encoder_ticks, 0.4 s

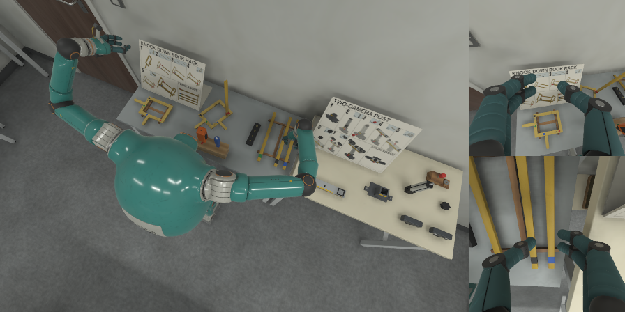R joints 51 76 -47 87 -97 77 -75, 474 -442 93, 2 2 -100, 10 -100 -2, 34, tips 0 -26 145, 12 25 147, -12 25 147. L joints 16 78 49 124 -94 89 -69, 416 419 492, 81 -15 -57, -18 -98 0, 33, tips 0 26 145, 12 -24 147, -12 -24 147. Torso joints 465. Base. Camera -111 -350 1295, 30 13 -94, 42 -91 1
2628,2913,1510,3033,942,2924,1196,34,0,-26,145,12,25,147,-12,25,147,2233,2936,2610,3454,978,3066,1260,33,0,26,145,12,-24,147,-12,-24,147,465,0,0,2048

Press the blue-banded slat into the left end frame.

2628,2869,1487,2962,917,2912,1167,34,0,-25,145,12,24,147,-12,25,147,2233,2935,2610,3453,978,3066,1260,34,0,26,145,12,-25,147,-12,-25,147,465,0,0,2048
